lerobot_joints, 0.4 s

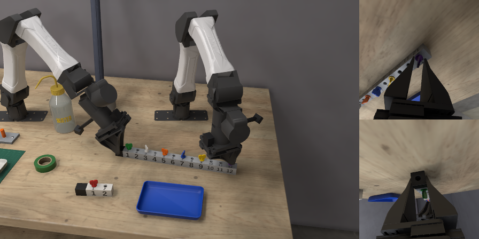R joints 58 21 109 14 80 -14, 278 93 20, 15 59 -79, -97 24 0, 25. L joints -17 15 105 60 90 -85, 361 438 44, 1 0 -100, 93 37 0, 18. Camera 1117 256 710, -82 3 -57, 3 100 1
{"right_j1.pos": 58.4, "right_j2.pos": 20.6, "right_j3.pos": 109.3, "right_j4.pos": 13.7, "right_j5.pos": 79.6, "right_j6.pos": -14.1, "right_grip.pos": 33, "left_j1.pos": -17.2, "left_j2.pos": 15.2, "left_j3.pos": 104.9, "left_j4.pos": 59.7, "left_j5.pos": 89.7, "left_j6.pos": -85.3, "left_grip.pos": 25}

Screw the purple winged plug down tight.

{"right_j1.pos": 58.4, "right_j2.pos": 20.6, "right_j3.pos": 109.3, "right_j4.pos": 13.7, "right_j5.pos": 79.6, "right_j6.pos": -14.1, "right_grip.pos": 19, "left_j1.pos": -19.6, "left_j2.pos": 21.5, "left_j3.pos": 96.3, "left_j4.pos": 61.5, "left_j5.pos": 89.7, "left_j6.pos": -41.8, "left_grip.pos": 43}
